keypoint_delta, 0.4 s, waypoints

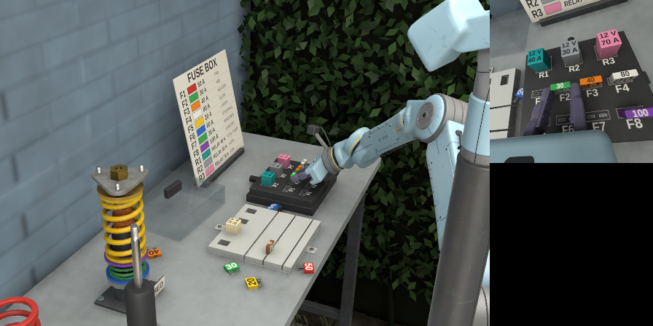R 152 758 1475, -77 55 33, 41 1 91, 27. Base. Camera 819, 0 44 90, 100 -1 0

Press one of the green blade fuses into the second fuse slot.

R497502501515507525493506474 B500500500
